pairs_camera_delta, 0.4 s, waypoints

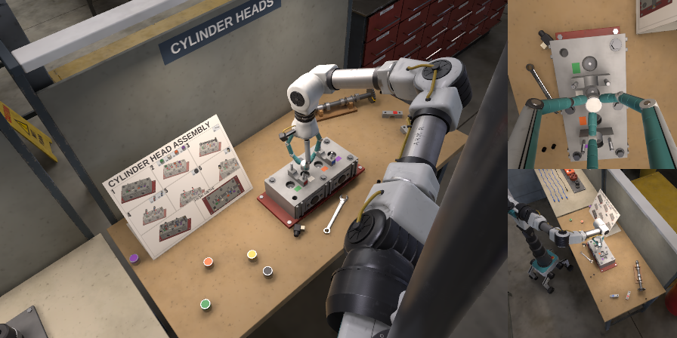R 169 -19 1297, 10 66 75, -7 -74 67, 24, tips 0 -17 199, 17 10 199, -16 10 199. Base. Camera 1952, -10 -66 -75

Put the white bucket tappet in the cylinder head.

position x=+1 y=+4 z=+5 rotation rx=+0.3 ry=+0.1 rz=+0.1 grip=-14 thumb thumb_x=+0 thumb_y=+12 thumb_z=-4 index index_x=-16 index_y=-10 index_z=-6 middle middle_x=+16 middle_y=-10 middle_z=-7 | base forward=+0 left=+0 turn_left=+0.0
